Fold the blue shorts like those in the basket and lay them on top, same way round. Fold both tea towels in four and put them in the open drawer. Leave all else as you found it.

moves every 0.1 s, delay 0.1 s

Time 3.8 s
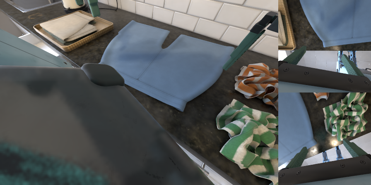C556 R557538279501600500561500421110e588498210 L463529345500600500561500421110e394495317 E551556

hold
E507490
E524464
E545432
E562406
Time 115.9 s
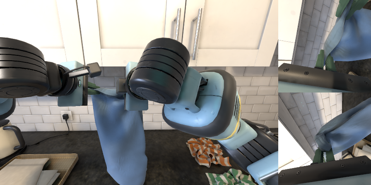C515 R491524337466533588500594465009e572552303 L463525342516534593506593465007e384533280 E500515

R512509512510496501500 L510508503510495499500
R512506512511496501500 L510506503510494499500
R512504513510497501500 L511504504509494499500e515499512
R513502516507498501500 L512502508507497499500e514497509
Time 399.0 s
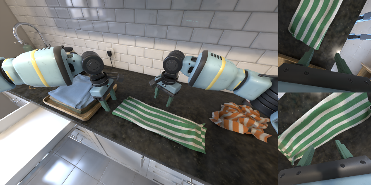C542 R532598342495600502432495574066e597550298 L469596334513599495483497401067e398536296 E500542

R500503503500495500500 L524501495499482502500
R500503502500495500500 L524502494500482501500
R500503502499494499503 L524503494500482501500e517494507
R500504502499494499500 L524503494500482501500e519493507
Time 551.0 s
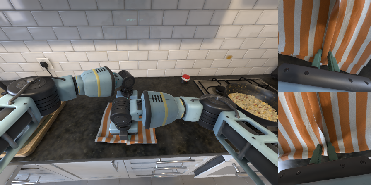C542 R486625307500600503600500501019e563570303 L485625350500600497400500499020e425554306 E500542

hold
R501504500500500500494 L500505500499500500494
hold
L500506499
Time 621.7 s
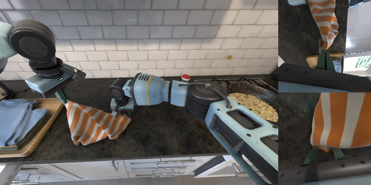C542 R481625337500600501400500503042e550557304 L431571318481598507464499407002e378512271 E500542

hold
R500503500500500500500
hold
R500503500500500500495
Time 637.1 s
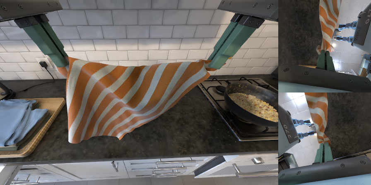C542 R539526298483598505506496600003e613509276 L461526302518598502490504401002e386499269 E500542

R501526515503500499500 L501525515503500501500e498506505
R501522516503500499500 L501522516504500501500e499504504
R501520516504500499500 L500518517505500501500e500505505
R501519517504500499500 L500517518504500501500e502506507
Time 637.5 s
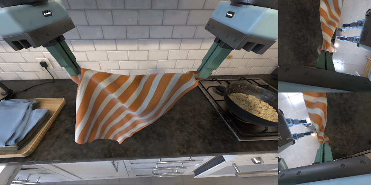C542 R539537305485598509506491599003e614514278 L461537309516598508490509401002e386502272 E500542

R501516519504500499500 L500514520504500501500e504504507
R500513520505501499500 L500513521504500501500
R500513521505501499500 L500513522504500501500
R500514521504501499500 L500512522505500501500
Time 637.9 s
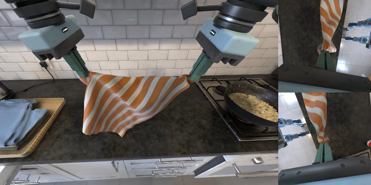C542 R540543313486598516507485599003e614517280 L461543317514598513490514402002e387504275 E500542

R500515521504501499500 L501513523505501501500
R500516520504501499500 L501513523504501501500
R500518520504501499500e498505504 L500515522504500501500e506503508
R500519521503501499500 L500516522503500501500
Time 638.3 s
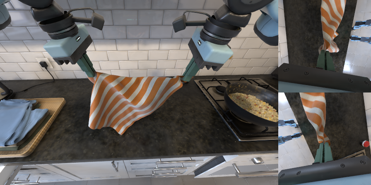C542 R540550322488597521508480598003e613520282 L462548327513597519489520403002e389506278 E500542

R500520521503501499500 L500517522503501501500
R500522521 L501519523503502502500
R500523521502502500500 L501518524503501501500
R500523521503502500500 L500518523503501501500
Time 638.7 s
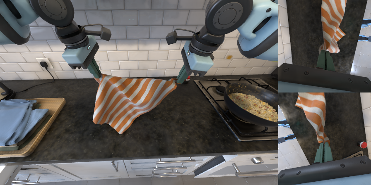C542 R540559332490596524509476597003e612525285 L462556337511597523486524404002e392510283 E500542

R499524520503502499500 L500519523503501501500e507506509
R499524520503501499500 L500519523503501501500
R499524520503501500500 L500518523503501501500
R499524520502502500500e494507506 L501518522502501501500
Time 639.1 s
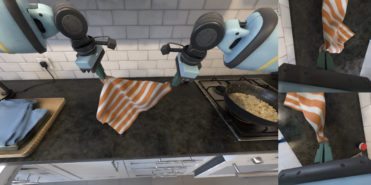C542 R540570341492595529511472595003e610530288 L462565348510596526485528405002e395514288 E500542

R499524519502502499500 L501518522502502502500
R500524519502502499500 L500518521502502502500
R499526518501502500500 L500518521502502501500
R499527518500502500500 L500518522502502501500
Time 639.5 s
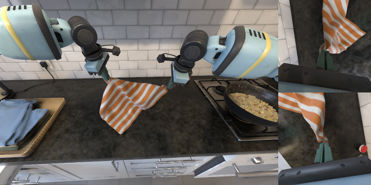C542 R539581349493595531514470594003e607534291 L462573357508596528482530406002e399518292 E500542

R499527518500502500500 L501518522502503502500e511508509
R499526518501502500500 L501518521502503502500e512508509
R500526517501502500500 L501517520502502502500e511509508
R498524516501502500500 L500516520502502502500
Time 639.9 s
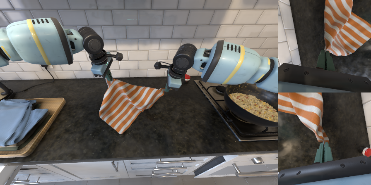C542 R539592357494595531517470594003e603540294 L463581366507595530477531408002e405522296 E500542

R498525515501502499500 L500516519502502502500
R499522514501502499500 L500514518502502501500
R499520513500502500500 L500513517502503501500
R498519511499502501500 L501512516502503501500
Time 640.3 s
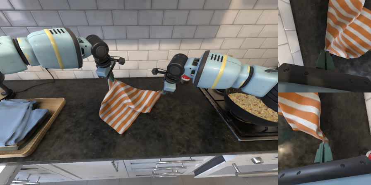C542 R539603364496595532519470593003e599546297 L463587375506594532474533409002e409528300 E500542

R497519511500502500500 L501512516502502502500
R498518511500502500500 L500511515502502502500
R498517510499502500500e489506505 L500511514501503501500
R498516510499502500500 L500510515501502501500
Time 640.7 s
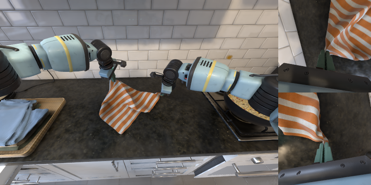C542 R538611369497595530522471593003e594550299 L463593381505594534469534411002e414532302 E500542

R497515509499502500500 L500510514501502501500
R498515508 L500508513502502502500
R497514507500502500500 L501509511502503502500e511505503
R498512506500502500500 L500508510e510504503
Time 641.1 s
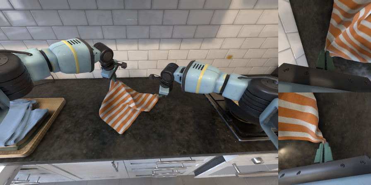C542 R537618372497596529525473593003e589553301 L463597387504593536466535413002e419536304 E500542

R498507503 L500503506
R500504500499501500500 L500503501500501500500
L500499500
R500499500
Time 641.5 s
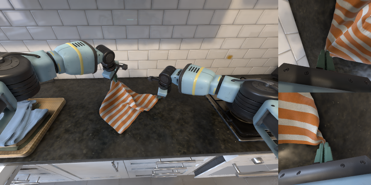C542 R536620373498596528526473593003e588554301 L463598389505593536464535414002e420536304 E500542

hold
hold
L500502500500500500510
L500503500500500500520
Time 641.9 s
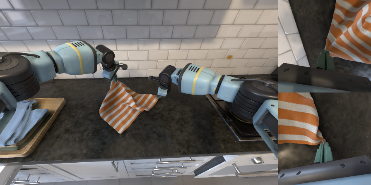C542 R536620373498596528526473593003e588554301 L463598389505593536464535414002e420536305 E500542

L500503499
L500502498500500501517
L499501497
L500500496500500500505
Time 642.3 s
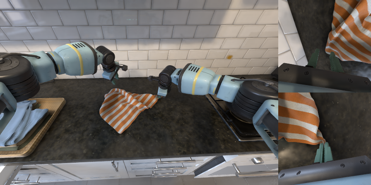C542 R536620373498596528526473593003e588554301 L463599388504593536463535414033e420536304 E500542

L500497493498502500500
L500493489496505502506
L501488484495506502500
L502483479496506502506
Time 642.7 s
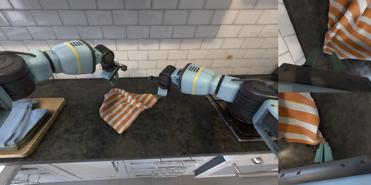C542 R536620373498596528526473593003e588554301 L463597384504595532458530415044e417534304 E500542

L502478475496506502500
L502477474495505502500
L501486483
hold
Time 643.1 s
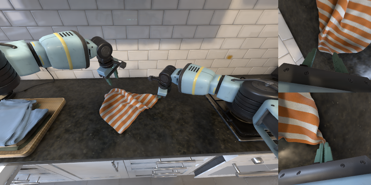C542 R536620374498596528526473593003e588554301 L464588374504596526451525416050e412528301 E500542

hold
L500500501500501500500
Le501496499
hold
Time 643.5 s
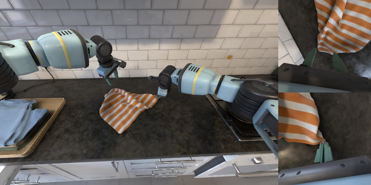C542 R536620373498596528526473593003e588554301 L464588374504596526451524417050e413528301 E500542

hold
hold
hold
L504500486498504501500
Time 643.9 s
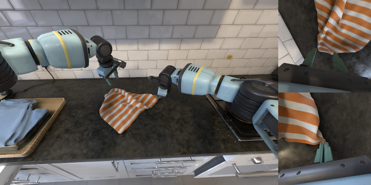C542 R536620374498596528526473593003e588554301 L464588374504596526451525417050e413528301 E500542

L508501471496508503500
L508503466495509503500
L508505467495509503500
L508506469495510503500e496495497
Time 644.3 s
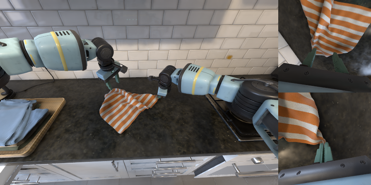C542 R536620374498596528526473593003e587554301 L467590361503598520439517422050e409526299 E500542

L508507471495510503500
L507508471494509503500
L507510471494509503500
L506510473495510503500
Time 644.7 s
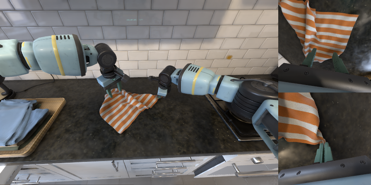C542 R536621374498596528526474593003e587554301 L470593348500599512428508431050e408526299 E500542

L506511474495510503500e500500500
L506511476495509502500e502500501
L506511476495509502500
L506513477496509501500
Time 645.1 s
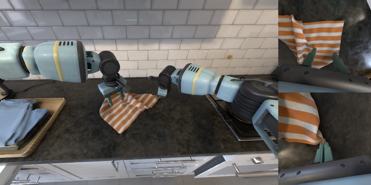C542 R536620374498596528526473593003e587554301 L473598337497600505419501442050e408526299 E500542

L506515478497508500500
L506518480498507499500
L506521481498507499500
L505523482498507499500e500509502
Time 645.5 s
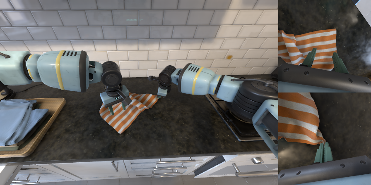C542 R536620374498596528526473593003e587554301 L475606328498600502413499452050e407530300 E500542

L504523483498506498500e500508502
L502514490e500506501
L501505497499501500500
hold
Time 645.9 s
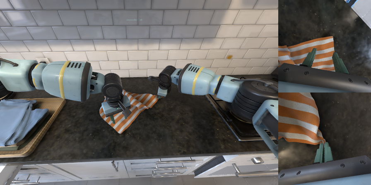C542 R536620374498596528526473593003e588554301 L476612324500600500410500457050e408532300 E500542

hold
hold
hold
L500508499
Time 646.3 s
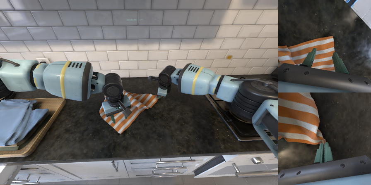C542 R536620374498596528526473593003e587554301 L477612324500600500410499457050e408533300 E500542

L500517498
L501522498
L501521499
L501520499501500499500
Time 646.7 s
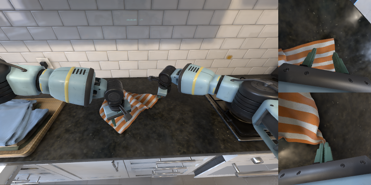C542 R536620374498596528526473593003e587554301 L477621323499600499410499457050e409538302 E500542

L501519498
L500512498
L500504500
hold
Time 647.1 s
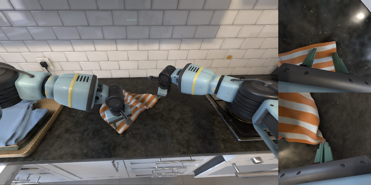C542 R536620374498596528526473593003e587554302 L477625323500600500410500457050e409540302 E500542

L500502500500500500494
hold
hold
hold
L499502500500501500495
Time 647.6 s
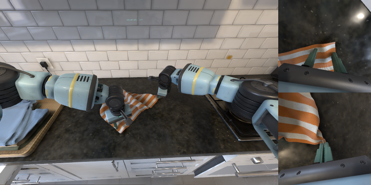C542 R536620374498596528526473593003e587554301 L477625323500600500410500457045e409540302 E500542

hold
L499502500500500500500
L500502500500500500496
hold
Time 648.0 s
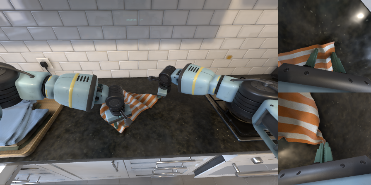C542 R536620374498596528526473593003e587554301 L477625323500600500410500457036e409540302 E500542

L500502500500500500495
hold
hold
L499502500500500500495
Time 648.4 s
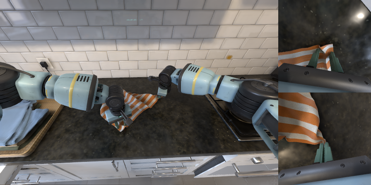C542 R536620374498596528526473593003e587554301 L477625323500600501410500457031e409540302 E500542

hold
L499502500500500500495
hold
L500502500500500500495
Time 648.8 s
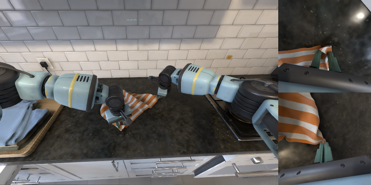C542 R536620374498596528526473593003e587554301 L477625323500600501410500457022e409540302 E500542

hold
L500502500500500500496
hold
L499502500499500500496
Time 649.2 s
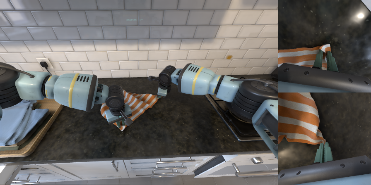C542 R536620374498596528526473593003e587554301 L477625323500600501410500457013e409540302 E500542

hold
L499502500500500500500
hold
L499502500500500500497
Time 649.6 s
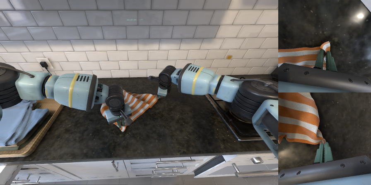C542 R536620374498596528526473593003e587554301 L477625323500600500410500457009e409541302 E500542

hold
L500502500500500500504
Le502497501
L499502500500500500495
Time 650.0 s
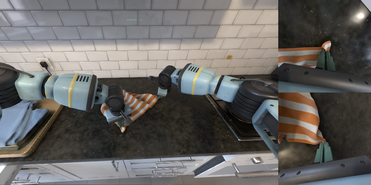C542 R536620374498596528526473593003e587554302 L477625323500600500410501457004e409540302 E500542

hold
hold
hold
hold
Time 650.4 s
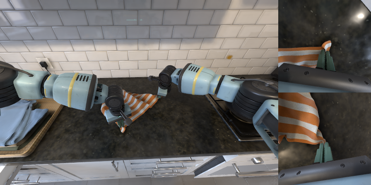C542 R536620374498596528526473593003e588554301 L477625323501600500410501457002e409539302 E500542

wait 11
R501493500501501501500 L495495502501504500500
R503486499501503502500 L490487505503508500500
R504482499 L489481507504509500500
R504484498500503501500 L489481506504509500500
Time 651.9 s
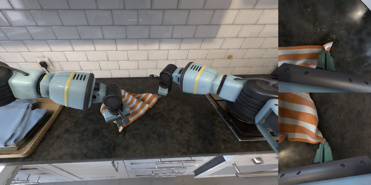C542 R537616373497596529529473592003e590552300 L474621324501600503407502464002e405536300 E500542

R503484498500503501500 L490481508504509500500
R503484499500503501500 L490482509504509500500
R503484499500503502500 L490482509504509500500
R503484499501503502500e505489498 L490482509504509500500
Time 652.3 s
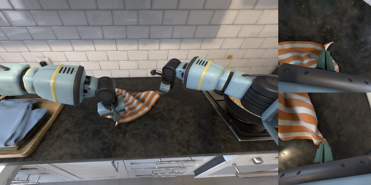C542 R539609373496595530533473590003e593549300 L470613327502600509403504477002e400533297 E500542

R503483499501503501500 L491481510504509500500
R503483500500503501500 L491481510504509499500
R502485500500503502500 L491483510504509499500
R502484500501503502500 L492482511504509500500e492490493
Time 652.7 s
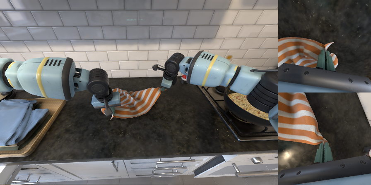C542 R540602373496595531538473589003e594545299 L466605332504599515401506491002e395530294 E500542

R502484500502503501500 L492482512505508501500
R503483500503504501500 L491481513506507502500
R503481501504504502500 L491480515507508502500
R503484501504503502500 L491482516507508502500
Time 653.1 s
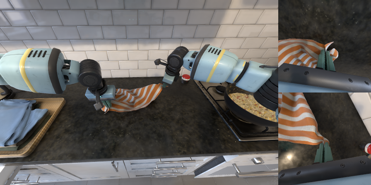C542 R541594372495594534543471585003e597542298 L462596337505597522400504503002e392525290 E500542

R502484502504503502500 L492482518507507503500
R502483502504504502500 L493481519507507503500
R503483502504504502500e505490496 L493481519507508502500
R502483501504503502500 L492481520506508502500
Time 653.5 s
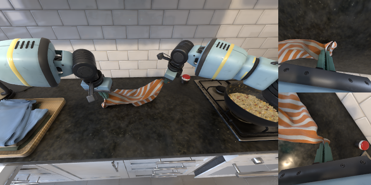C542 R542587373494591540548467581003e599539296 L459588345504595532401500515002e391523289 E500542

R501482502504503502500 L493481521507507502500
R502485502504504502500 L494482520507507502500
R502483503504504502500 L495481520507508502500e500493497
R502482502504503502500 L495481519507508503500
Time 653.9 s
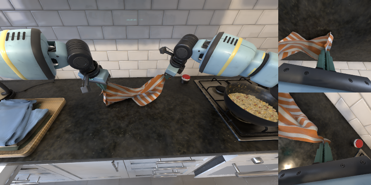C542 R543580374494588546553464576003e601536295 L456580354506591540403495526002e390521287 E500542

R501483502504503502500 L496482519507507503500
R501485502504504502500 L496483518507507502500
R501483503505504502500 L496482518507507503500
R501482504506504502500 L496482517507506503500
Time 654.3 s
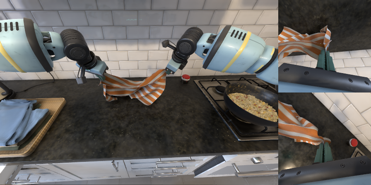C542 R543572375494585552558461571003e602534294 L454573362508587549407488535002e390520287 E500542

R500482504506504503500 L498482516507505503500
R500483504505503503500 L498483517507504504500
R501483504505503503500 L498483517507505504500
R501483505506504503500 L497483517507505504500
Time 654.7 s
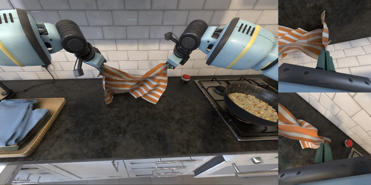C542 R543565377493580559563458565003e603532293 L453565370507582557411479541002e391519288 E500542

R501483505506504502500e501492498 L497483516507505504500
R500483505505504502500 L498483516508505503500e504495501
R500483505505504503500 L499483516508505503500e505494501
R500482506506504503500 L500482516507505504500
